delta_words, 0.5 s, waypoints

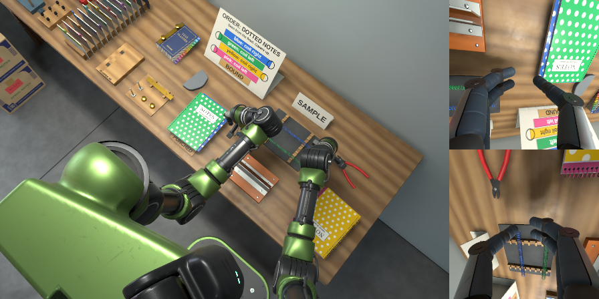R 330 1257 434, 11 99 13, -64 17 -75, 19, tips 0 -19 146, 12 17 147, -12 17 147. L 30 1224 538, -16 98 13, -76 -21 61, 29, tips 0 24 145, 12 -23 147, -12 -23 147. Base. Camera 1336, -1 94 35, 100 1 0

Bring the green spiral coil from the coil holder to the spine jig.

R down 1 away 1 close 1t500500500i500500500m500501500 L away 1 open 1t500500500i500500500m500500500 B453580499
